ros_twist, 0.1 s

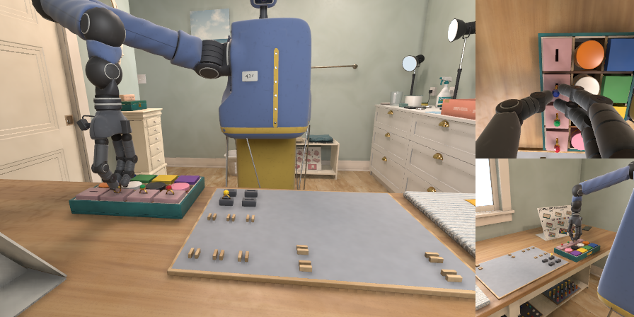R 676 -345 844, 3 -1 -100, -100 5 -3, 4, tips 0 -14 177, 15 15 179, -15 9 177. Base. Camera 1246 64 1059, -95 -16 -26, -15 99 -2

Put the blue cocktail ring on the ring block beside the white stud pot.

twist: {linear: {x: -0.005, y: -0.003, z: 0.003}, angular: {x: 0.00, y: 0.00, z: 0.00}}
gripper: {position: 0.000}
thumb: {thumb_x: 0.000, thumb_y: 0.000, thumb_z: 0.000}
index: {index_x: 0.000, index_y: 0.000, index_z: 0.000}
middle: {middle_x: 0.000, middle_y: 0.000, middle_z: 0.000}
cmd_vel: {linear: {x: 0.000, y: 0.000}, angular: {z: 0.00}}
